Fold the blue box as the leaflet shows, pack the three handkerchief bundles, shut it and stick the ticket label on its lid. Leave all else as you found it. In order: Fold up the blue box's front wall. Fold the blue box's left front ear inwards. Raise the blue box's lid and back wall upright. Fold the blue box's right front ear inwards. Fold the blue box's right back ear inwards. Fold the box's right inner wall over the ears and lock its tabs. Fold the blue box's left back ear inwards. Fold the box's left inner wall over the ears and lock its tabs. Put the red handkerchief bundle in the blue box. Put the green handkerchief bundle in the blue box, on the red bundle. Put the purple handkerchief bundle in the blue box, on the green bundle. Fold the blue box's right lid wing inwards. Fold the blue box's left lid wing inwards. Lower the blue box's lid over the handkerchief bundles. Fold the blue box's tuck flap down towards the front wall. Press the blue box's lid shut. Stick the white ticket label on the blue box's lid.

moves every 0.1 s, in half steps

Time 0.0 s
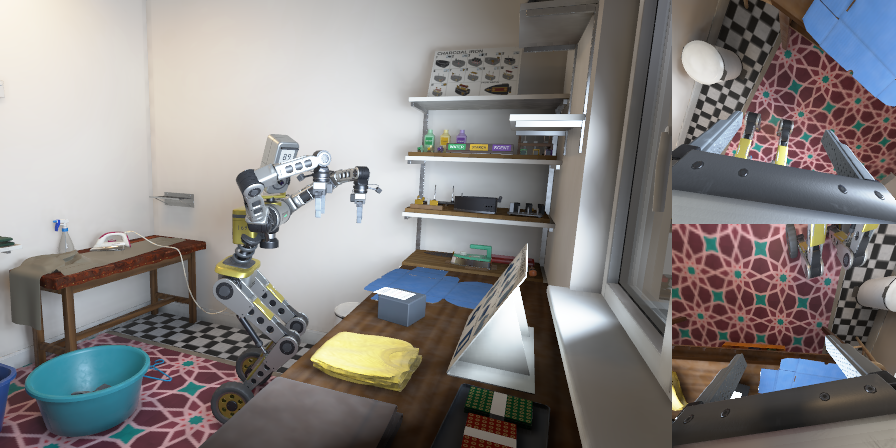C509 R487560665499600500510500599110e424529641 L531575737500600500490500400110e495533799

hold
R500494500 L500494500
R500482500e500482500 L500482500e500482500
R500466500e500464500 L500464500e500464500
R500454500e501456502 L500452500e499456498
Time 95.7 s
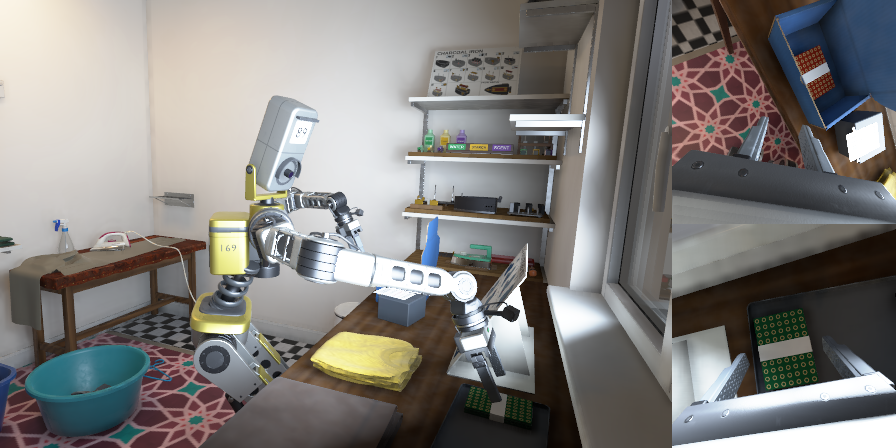C509 R585618451539590480456500410102e494552453 L526593644542590493541474413044e456550703

R501548497
R501530502
R501512502
R501502502
hold
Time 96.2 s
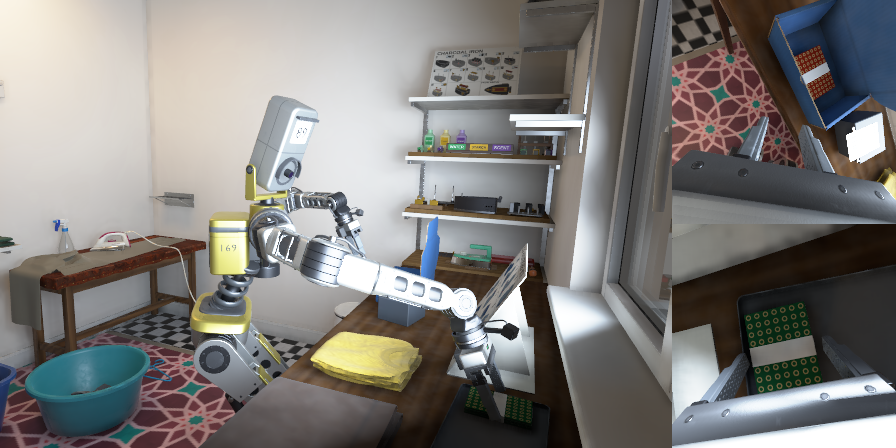C509 R586625451539590480456500410102e496553454 L526593644542590493541474413044e456550703

R500500500500500500471
hold
hold
hold
R500496500
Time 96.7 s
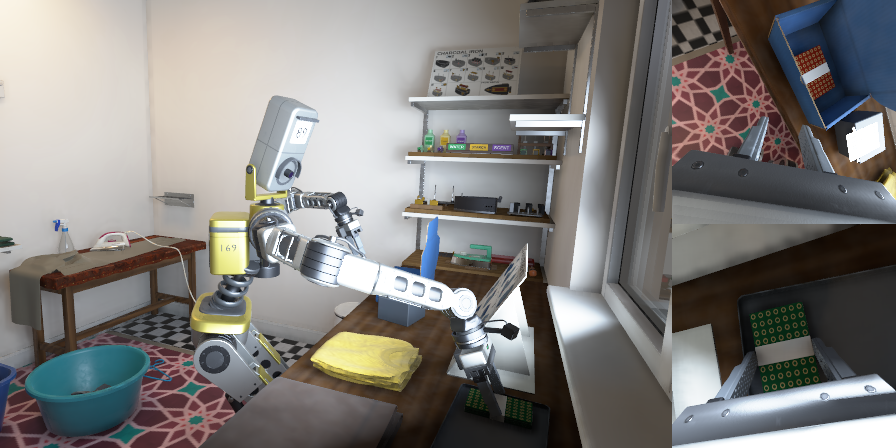C509 R586625451539590480456500410076e496553454 L526593644542590493541474413044e456550703

R498480501
R496460502
R489438506500500500497
R483428507
R488452504
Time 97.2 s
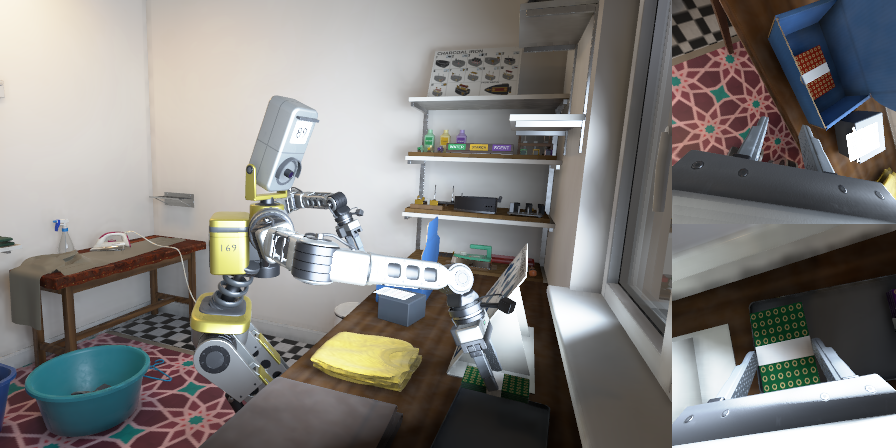C509 R583611452540590480456500410075e491552452 L526593644542590493541474413044e456550703

R496484502
hold
hold
hold
hold
R457472530500470500500
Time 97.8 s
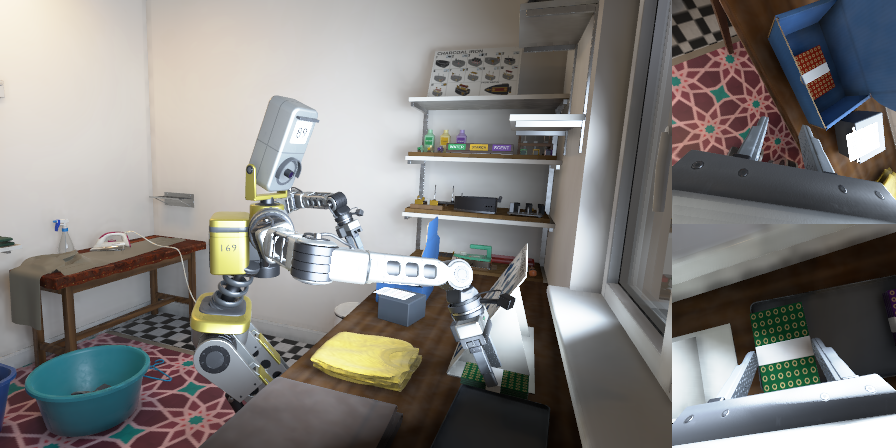C509 R582610453540590482459499409075e491552452 L526593644542591493541474413044e456550703

R414448561500440500500
R409448577500436500500
R429464592500442500500
R451476614501450502500
R467480635501454502500
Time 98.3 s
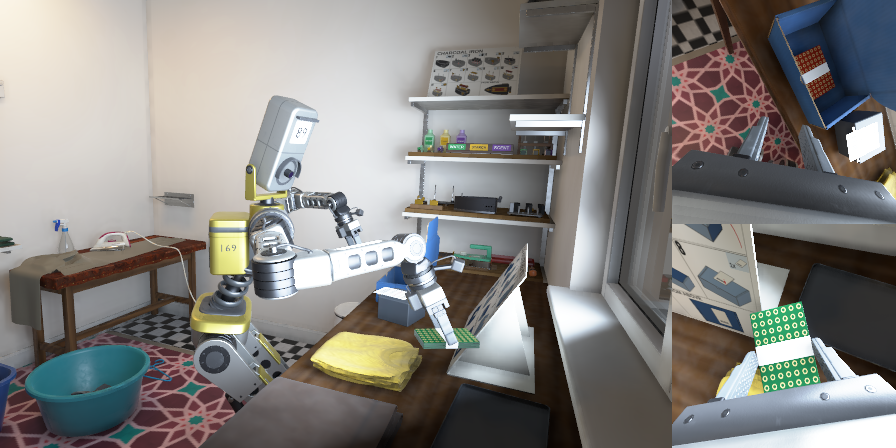C509 R562598479544590505512500401075e473558446 L526593644542590493541474413044e456550703

R479486649501456502500
R482490654501460502500
R478494652500460500500e566466522
R473498645500460500500e568460525
R466498642502460499500e569458532
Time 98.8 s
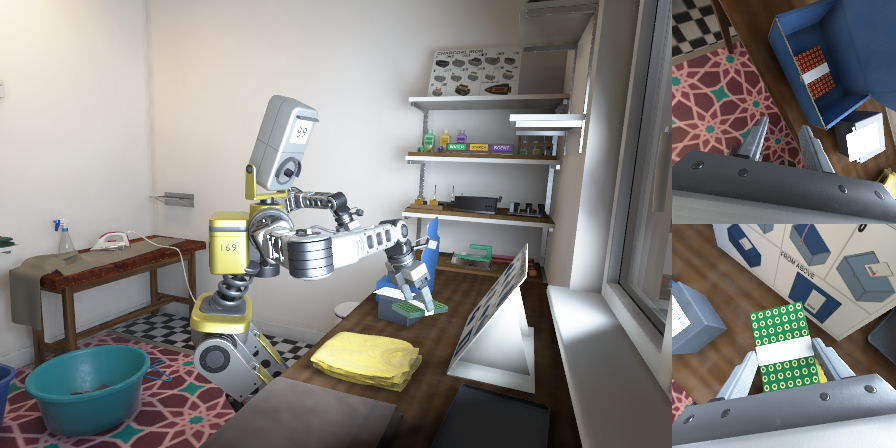C509 R556596520539590521549499413075e489549451 L526594644542590493541474413044e456549703

R460500643503458501500
R457502642501458502500
R459502641500458500500
R467502639502460499500e587462583
R478504638503464501500e584464596
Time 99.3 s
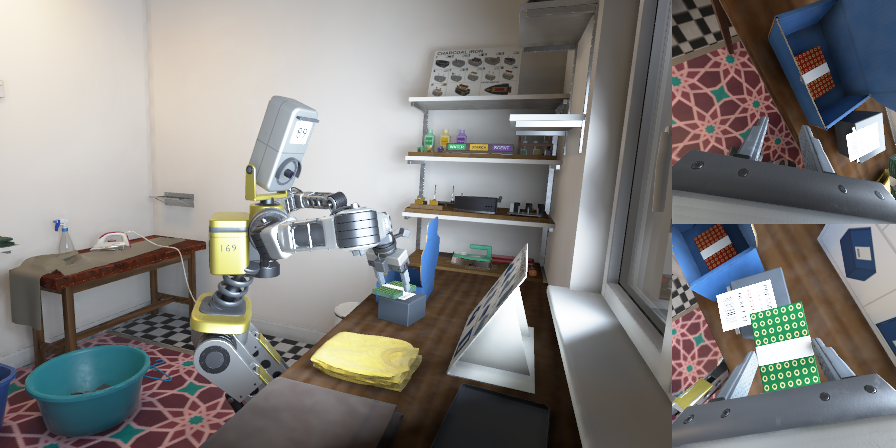C509 R546597559528590534578499438075e512539468 L526593644542590493541474413044e456550703

R497502632501468502500e578476606
R515502628501472502500e569490610
R531506628502476499500e560500613
R542508632502480499500e551508622
R547510629502484499500e539516622
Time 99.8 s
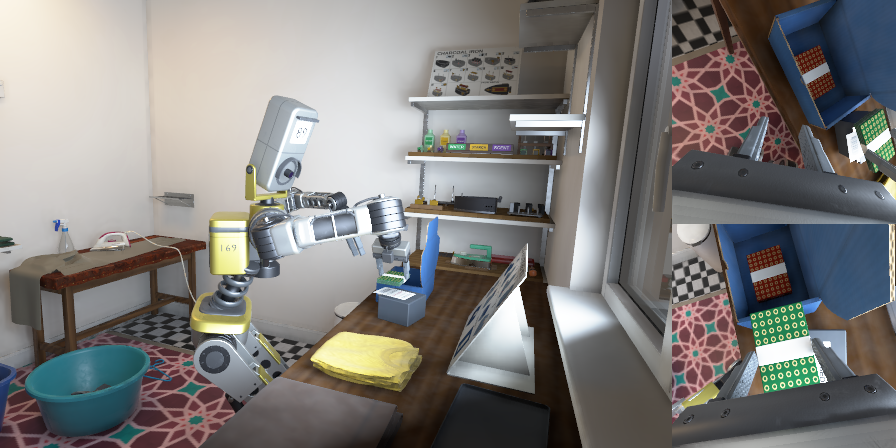C509 R552599595518590539591500458075e530536500 L526593644542590493541474413044e456550703

R549512623502490499500
R549514614502496499500
R547514606
R544518597
R539528588
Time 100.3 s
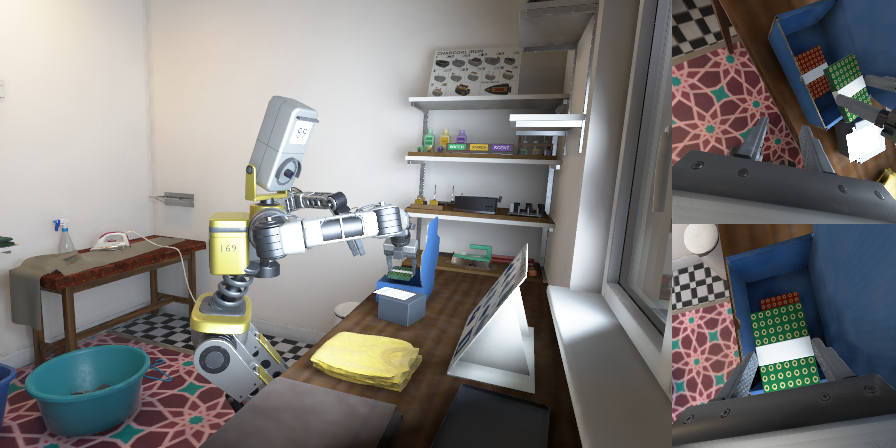C509 R564603624516590540592501461075e534544531 L526593644542590493541474413044e456550703

R534544573
R527558556
R519566531
R509564513
R506544503
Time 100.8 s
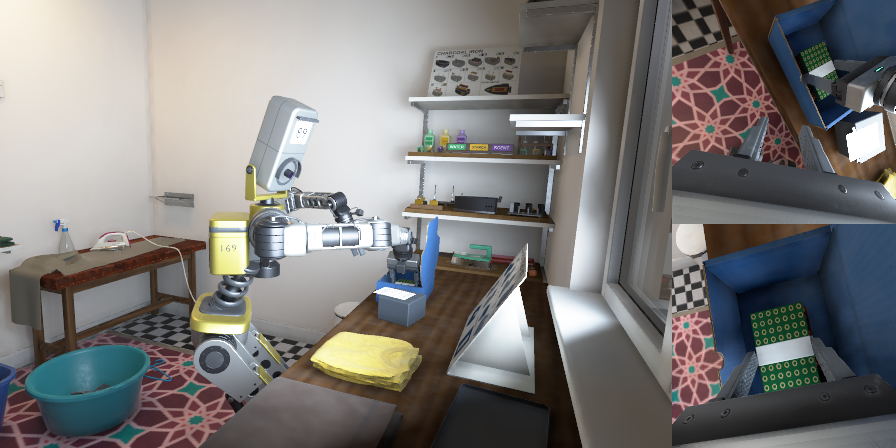C509 R569619635517590540592500461075e530556548 L526593644542590493541474413044e456550703

R503524501
hold
hold
R502500499
hold
R502500499500500500523
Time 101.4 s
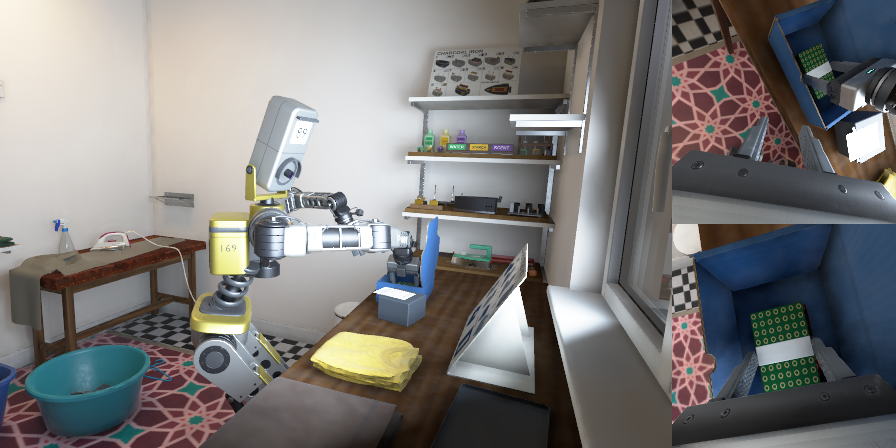C509 R569621635517590540592500461075e530558548 L526593644542590493541474413044e456550703

R500500500
hold
hold
R500494500
R496464493
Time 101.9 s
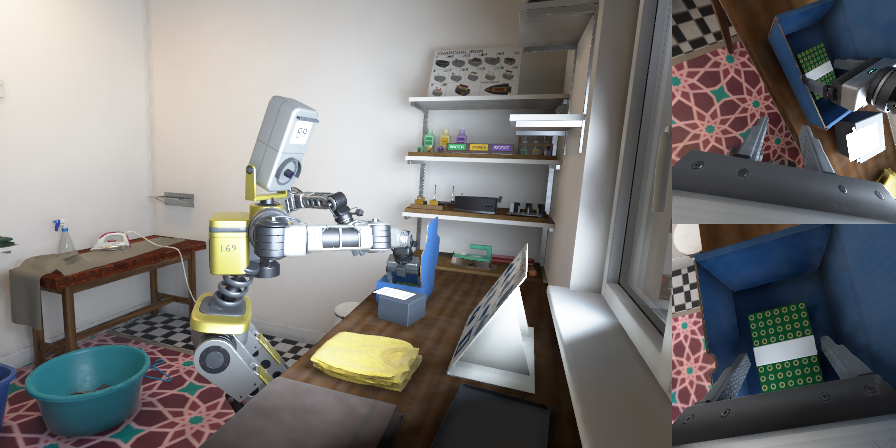C509 R569620635517590540592500461098e530558548 L526593644542590493541474413044e456550703

R492434481
R481424456
R470430430500500500504
R461446408
R454462391499502503500e503446381
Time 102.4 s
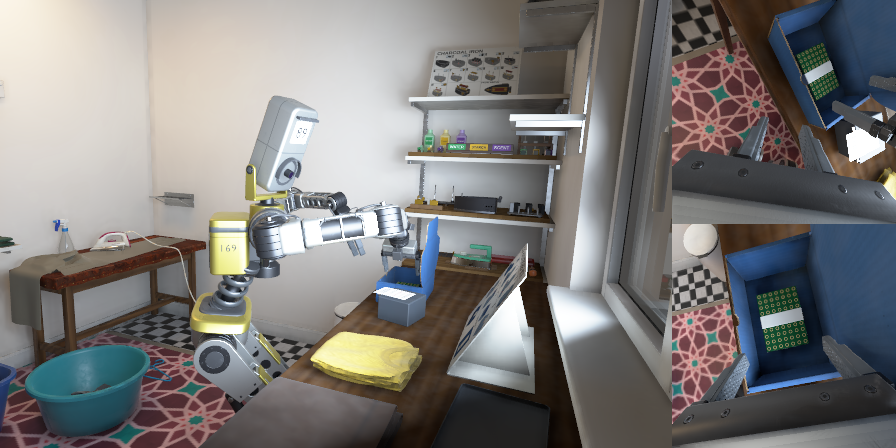C509 R561602617518590541592499461102e534544529 L526593644542590493541474413044e456550703

R450474375499506503500e492454373
R447482365498508501500
R448488358498512501500
R451492359499516503500
R461496362499518503500
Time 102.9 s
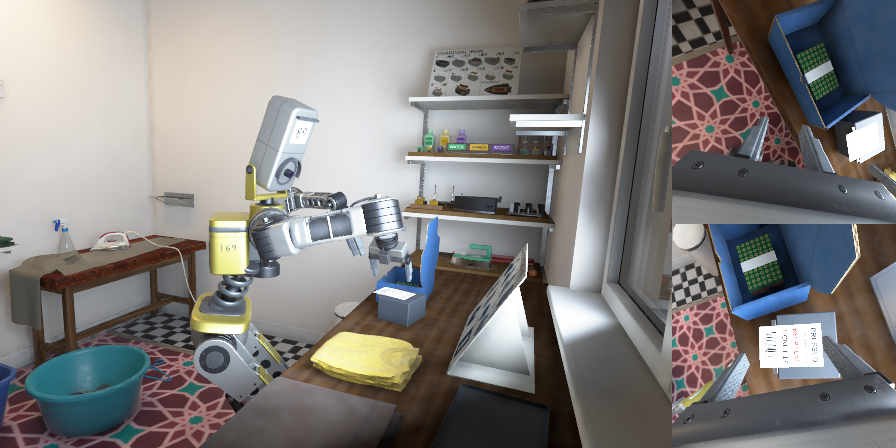C509 R548597579522590539587500450102e527535491 L526593644542590493541474413044e456550703

R476498364498522501500e432508380
R500498362498532501500e423514387
R522500357499538503500e415524398
R537500352499544503500e410532410
R544500348498546501500e411540425
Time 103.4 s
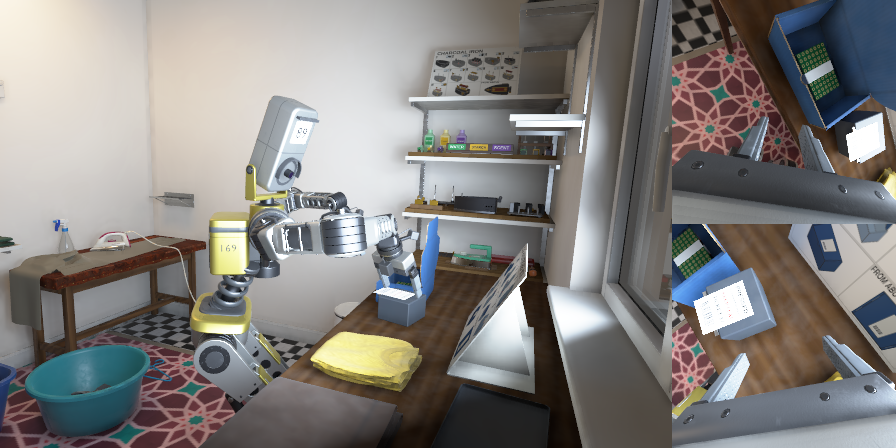C509 R551596540533590529565501424102e505541461 L526594644542590493541474413044e456550703

R545500345498546501500e414544439
R539502346498544501500e419544452
R526502347498540501500
R510502348498536501500
R498506345498532501500
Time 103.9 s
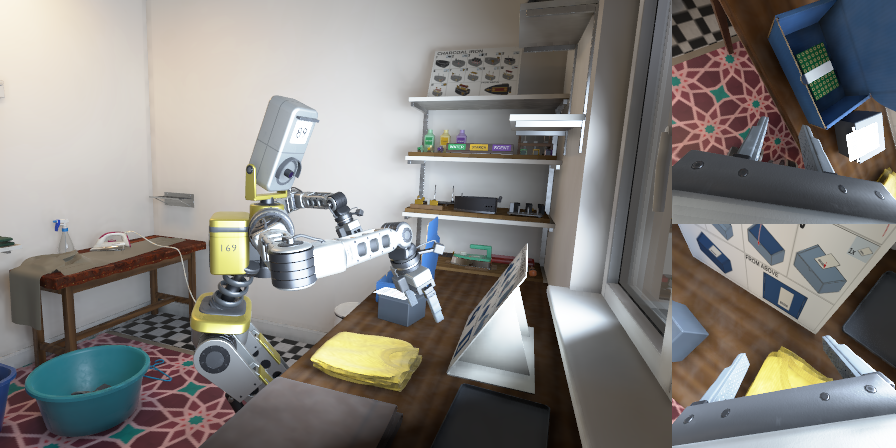C509 R558596499541590515533501406102e481554448 L526593644542590493541474413044e456550703

R491508342498530501500
R487510342498528501500e424550493
R482512342498528501500
R482514345498528501500
R482514349498528501500
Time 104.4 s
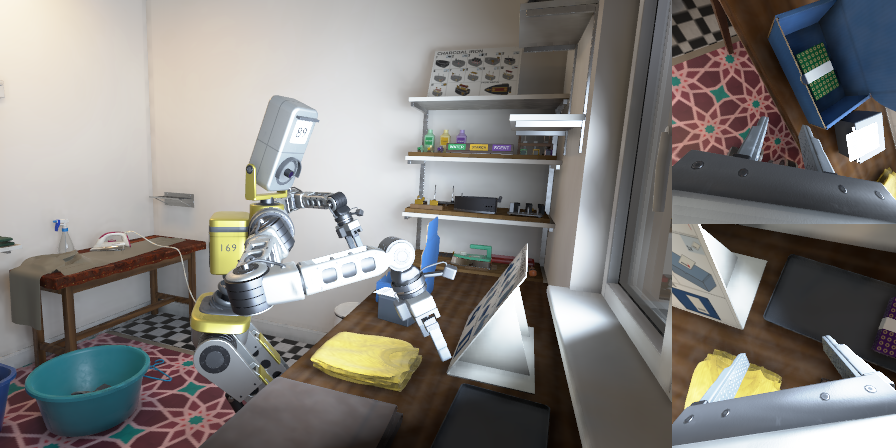C509 R554599457544590504507501400102e461565446 L526593644542590493541474413044e456550703

R486514354498528501500e479514502
R491516358498528501500e492512502
R497522366498532501500
R503526372498536501500
R509532375498538501500
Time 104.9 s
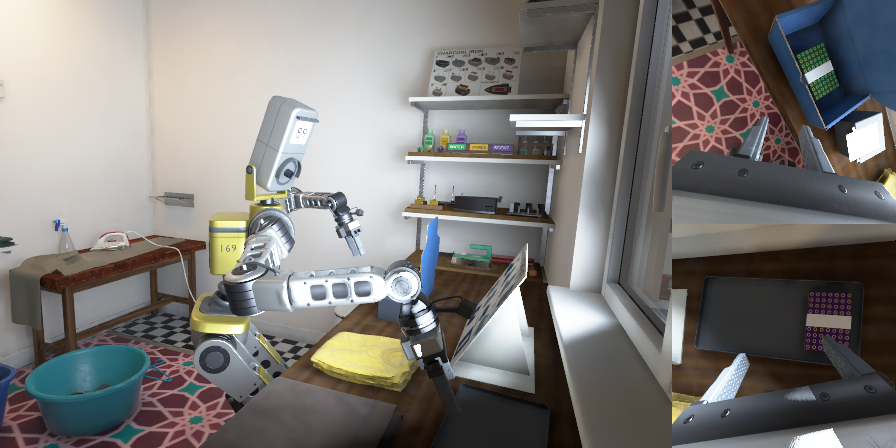C509 R553604420542590491477501403102e460566446 L526593644542590493541474413044e456550703

R513538378497540499500
R512536394497538499500
R511528417498532501500
R506516452498518501500
R502506483497506499500
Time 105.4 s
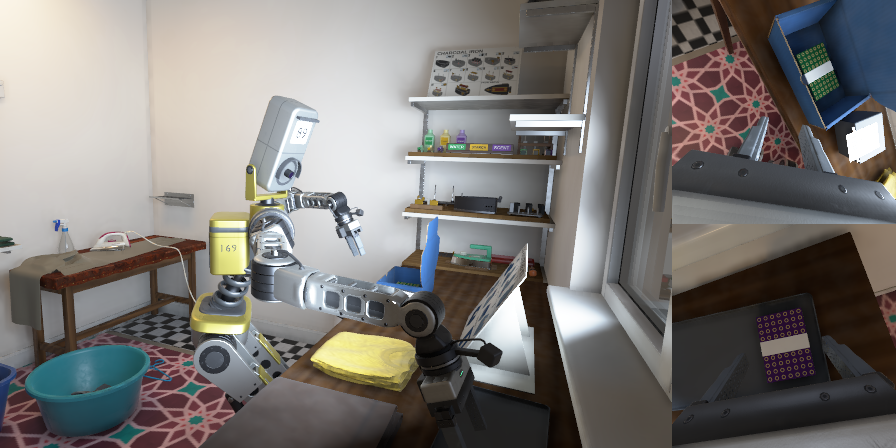C509 R555612399538590480453501412102e472559446 L526593644542590493541474413044e456550703

hold
hold
R506526499
R513554500
R511558499
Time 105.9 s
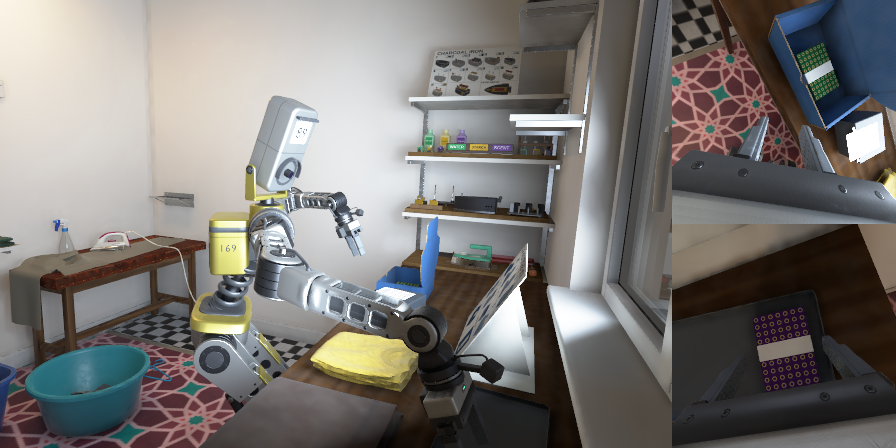C509 R557619399539590479453500412102e474558447 L526593644542590493541474413044e456550703

R504546500
R499528498
R499512498
R499504498
hold
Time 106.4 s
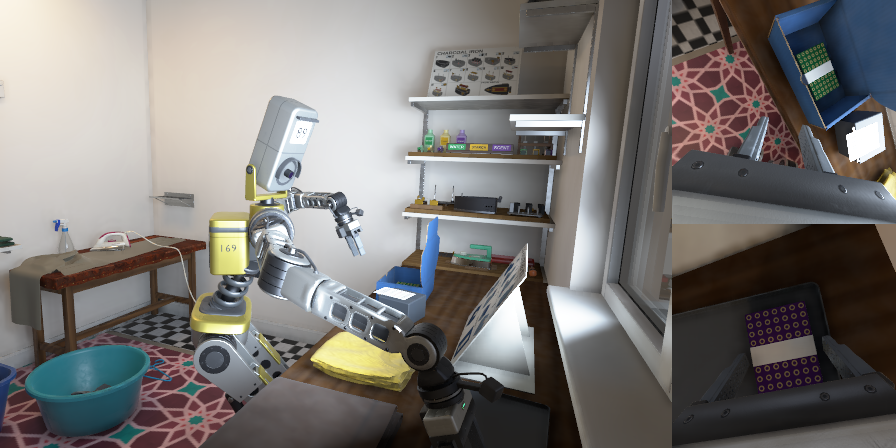C509 R557625398539590479453500412102e477558447 L526593644542590493541474413044e456550703

hold
R500500500500500500471
hold
hold
hold
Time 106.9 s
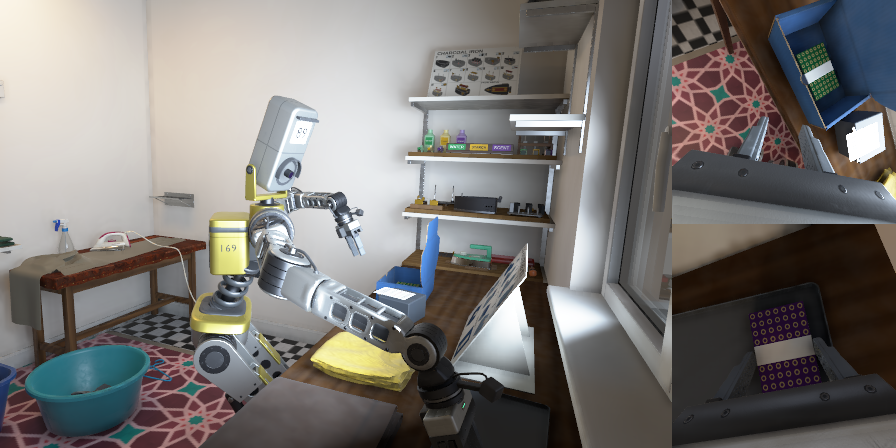C509 R557625398539590479453500412078e477558447 L526593644542590493541474413044e456550703

R498498501
R498482501
R498460501
R489436506500500500496
R481428508
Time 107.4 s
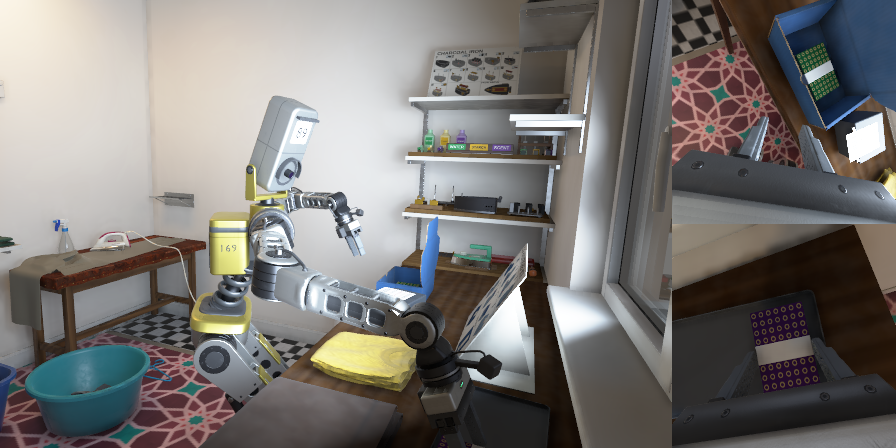C509 R555614399539590479453500412075e473559446 L526593644542590493541474413044e456550703

R486452503
R496484500
hold
hold
hold
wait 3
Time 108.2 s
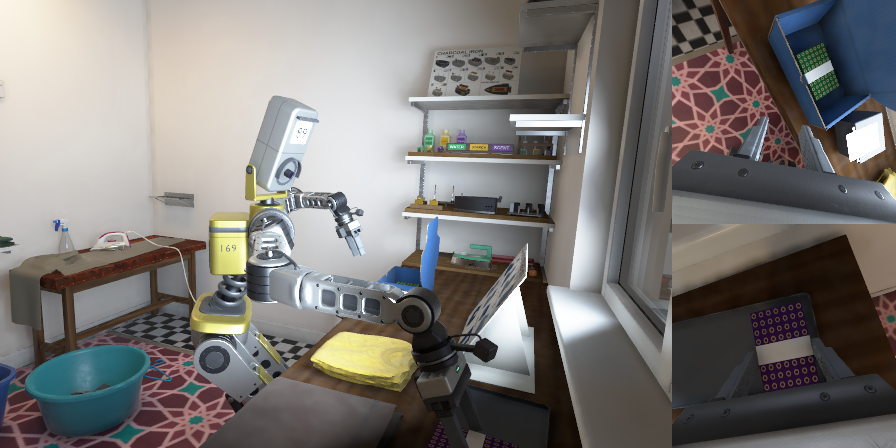C509 R554610399539590479453500412075e470559446 L526593644542590493541474413044e456550703

R502500504
hold
hold
hold
R496484548500482500500
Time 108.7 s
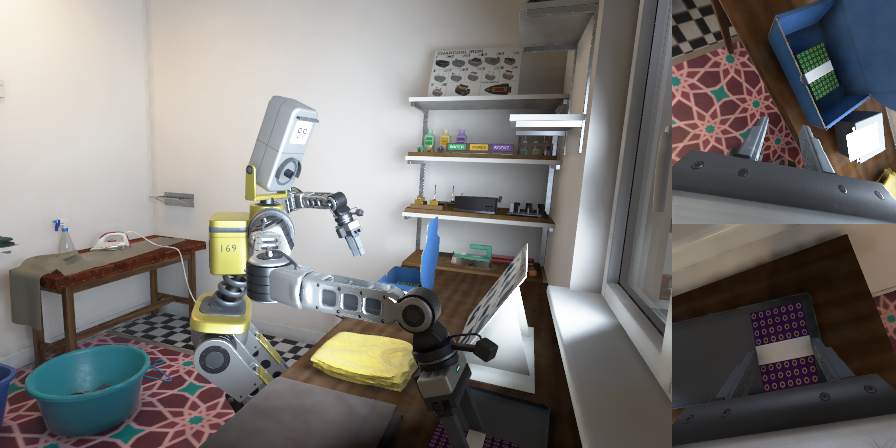C509 R554610401539590480454500411075e470559446 L526593644542590493541474413044e456550703

R493470599500464500500
R490462627500454500500
R493464641500452500500e458520502
R497472641500458500500e474516502
R502480637501464502500e489508501
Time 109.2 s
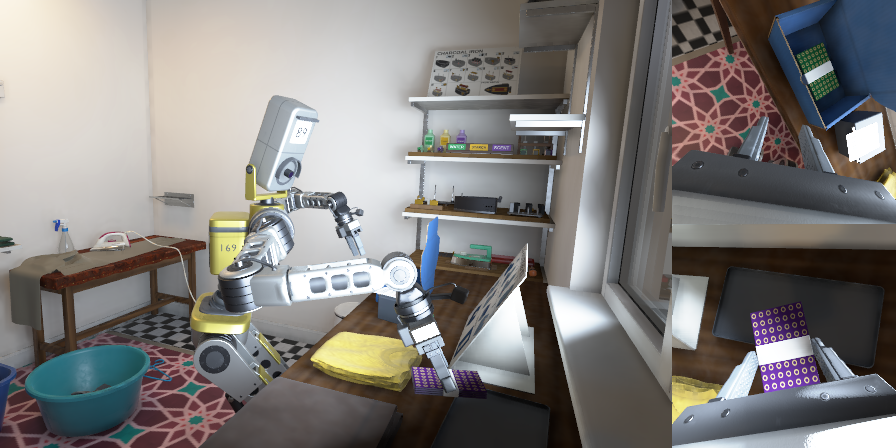C509 R553601437544590496493499400075e458564446 L526593644542590493541474413044e456550703

R505486635503470501500
R513486636503472501500
R515488637501474502500
R516490638500476500500
R515492637502476499500
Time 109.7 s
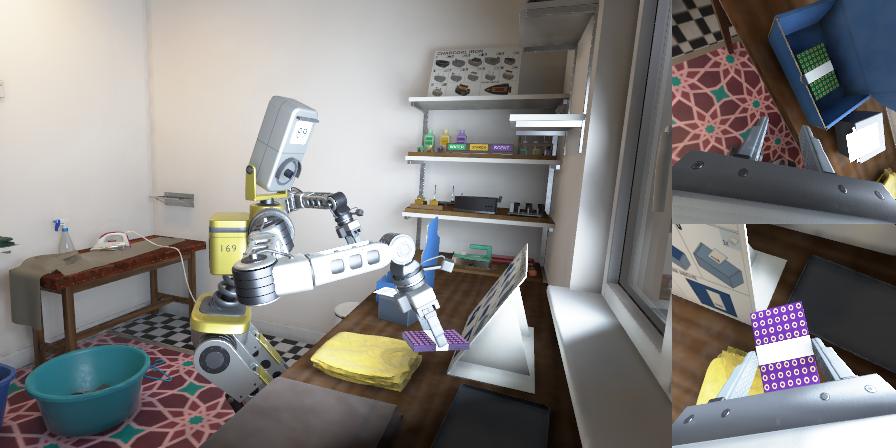C509 R556598474543590507518499402075e464561446 L526593644542590493541474413044e456550703

R514492635503476501500
R512492634503476501500
R507494634500476500500
R502498632500474500500
R496500633502470499500e577464530
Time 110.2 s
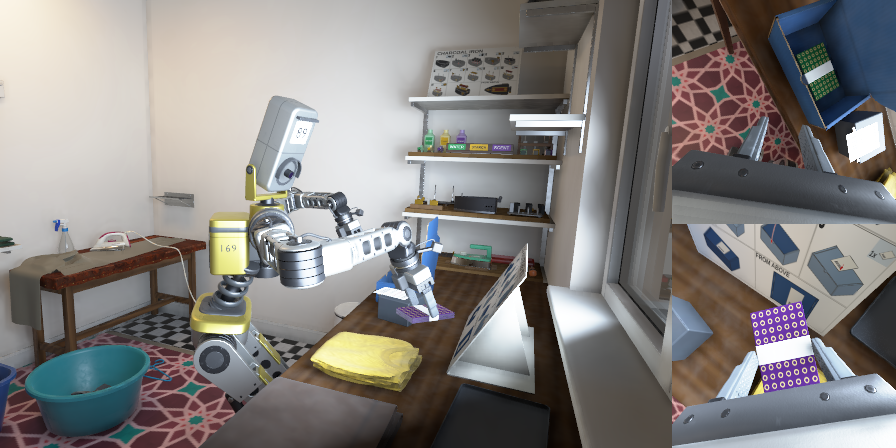C509 R558597512540590518541500409075e484553449 L526593644542590493541474413044e456550703

R482500634502466499500
R469498634500464500500
R461500636501460502500
R459502637502458499500e579468560
R461502636502460499500e581466573
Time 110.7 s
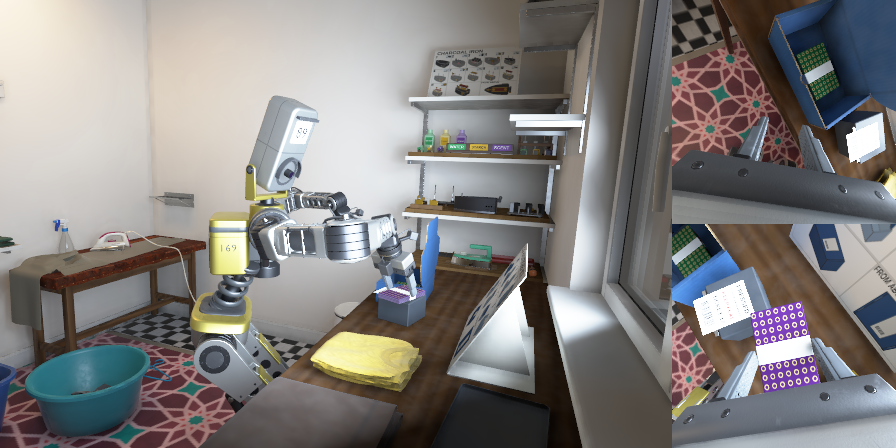C509 R549597549531590531571499430075e507544462 L526593644542590493541474413044e456550703

R468500632500460500500e580472584
R487502629501464502500e576482593
R504502624503470501500e568490604
R522502624502476499500e560496606
R538506624502478499500e552504613
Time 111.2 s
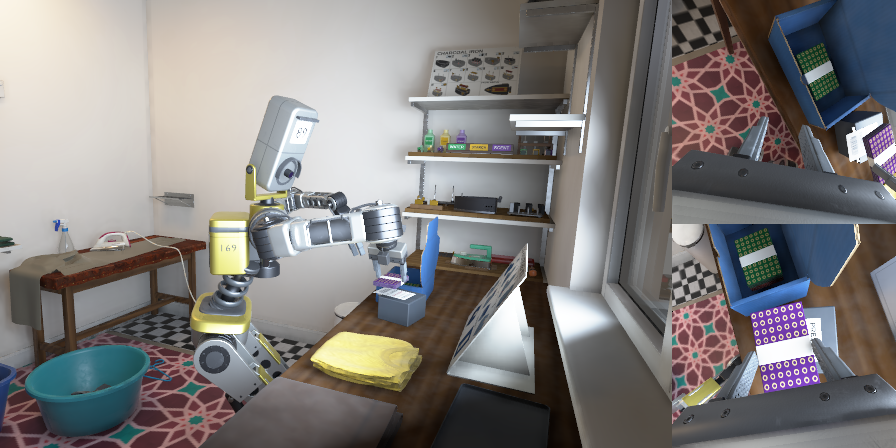C509 R549598585520590538589500454075e527539490 L526593644542590493541474413044e456550703

R547510624502482499500
R550510621502488499500
R549510614
R549512605501498497500
R546516596
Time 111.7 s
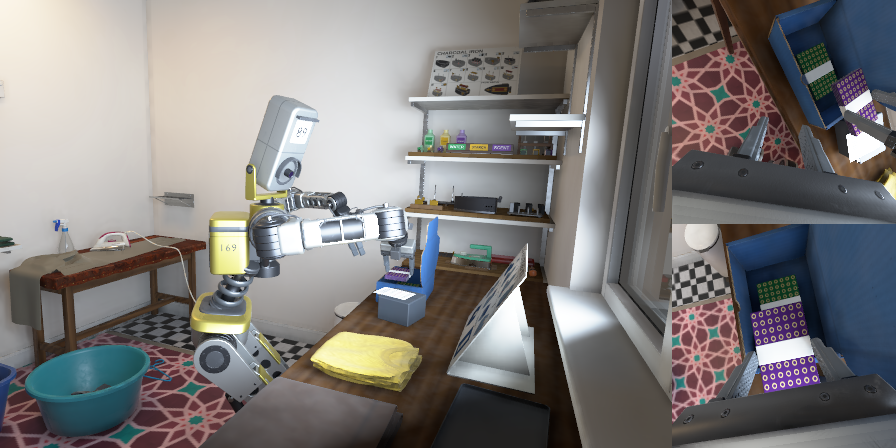C509 R561602617516590540592500462075e534544522 L526593644542590493541474413044e456549703

R544520588
R540532576502502499500
R535546563
R527556542
R517554523
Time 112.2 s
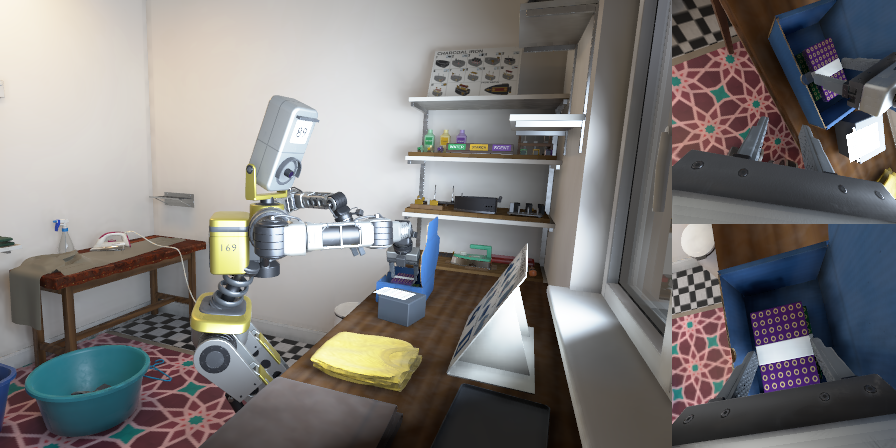C509 R568613635516590540592501461075e531554546 L526593644542590493541474413044e456549703

R510538506
R506520499501502497523
hold
R504502498500500500500
hold
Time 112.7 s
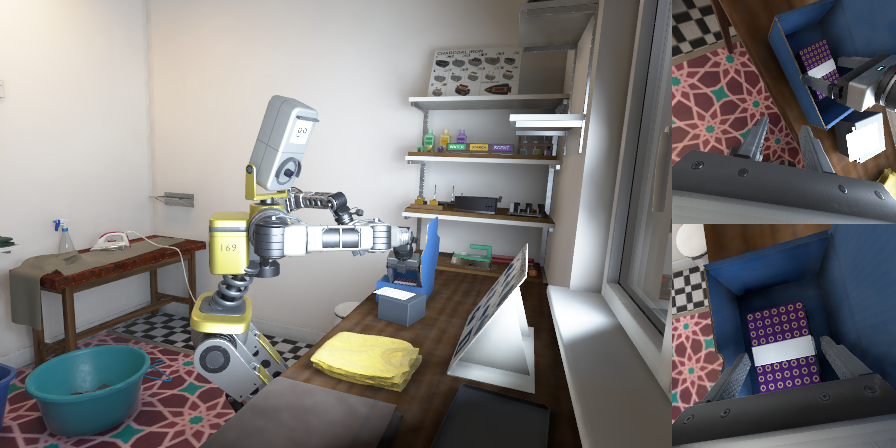C509 R569617635517590541592500461098e530558548 L526593644542590493541474413044e456549703

R499496498
R494468485
R487440466
R475434439
R462440418498498501500
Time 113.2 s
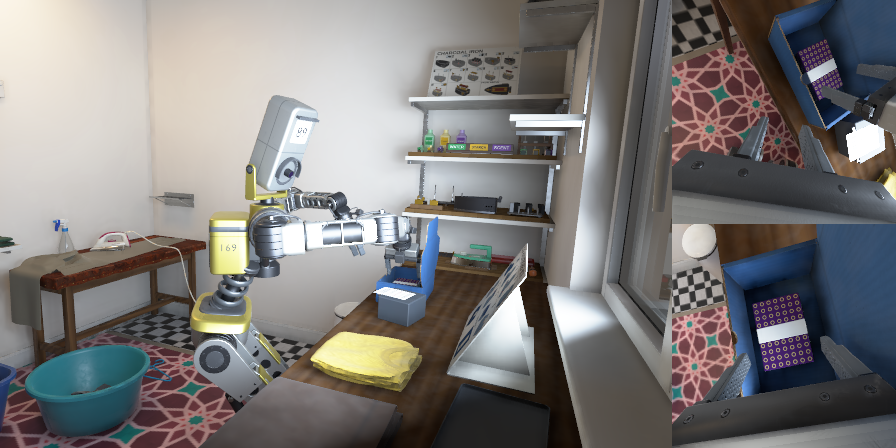C509 R565605625517590541592500461098e533550537 L526593644542590493541474413044e456550703

R452442408496492500500e508444399
R441442409493484499462
R427442409486472499500
R417442410480460497500
R413444417478452496500
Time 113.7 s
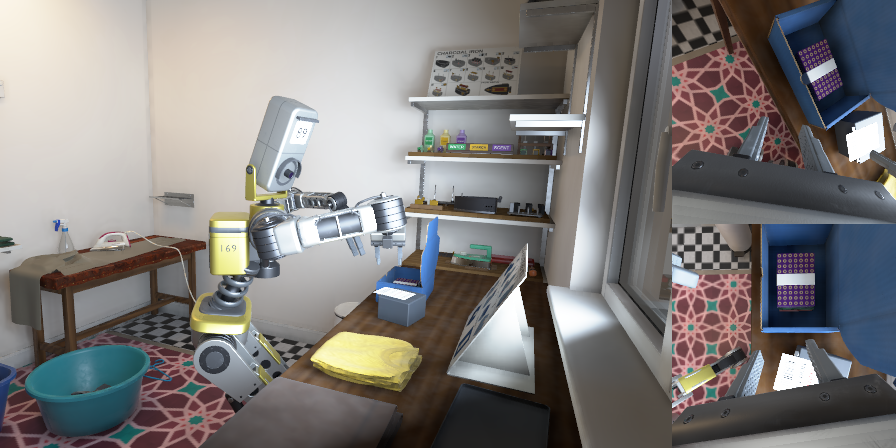C509 R546589600511593534599494485060e532536512 L526593644542590493541474413044e456550703

R414448423476450497500
R425456435478458498500
R442466449483466498500
R469482471488480499500
hold
